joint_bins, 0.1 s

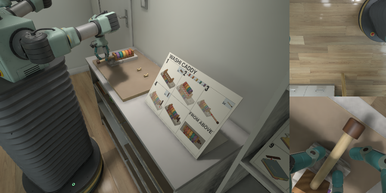R joints 93 13 -106 79 -116 100 151, 540 -69 75, -4 -14 -99, 44 89 -14, 40, tips 0 -29 147, 23 15 146, -23 13 146. L joints 101 -5 62 120 12 139 95, 288 447 316, 0 0 -100, 0 -100 0, 142, tips 0 82 147, 71 -41 147, -71 -41 147. Torso joints 346. Base. Camera -310 -883 650, 67 38 -63, 49 -87 0

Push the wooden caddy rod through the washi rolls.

131 128 129 131 129 130 129 118 128 121 128 134 132 129 123 131 128 128 128 128 128 128 128 128 255 128 128 128 128 128 128 128 128 128 128 128 128 128
